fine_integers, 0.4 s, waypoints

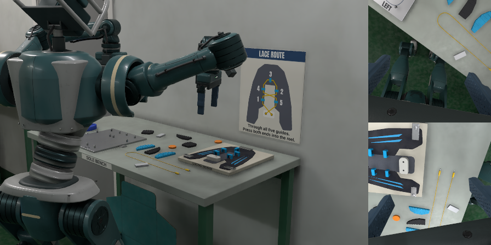R 320 -379 237, 4 6 -100, -100 8 -4, 110. L 352 5 288, 0 0 -100, 0 -100 0, 110. Base. Camera -1119 -823 544, 91 34 -23, 35 -94 0
31979,-37873,23696,-20805,22564,258,11000,35246,516,28832,31407,11,-2,11000,0,0,0

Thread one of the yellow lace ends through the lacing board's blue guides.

31317,-38169,22527,-13540,27447,1148,11000,35251,508,28808,31412,12,2,11000,-12,21,-2
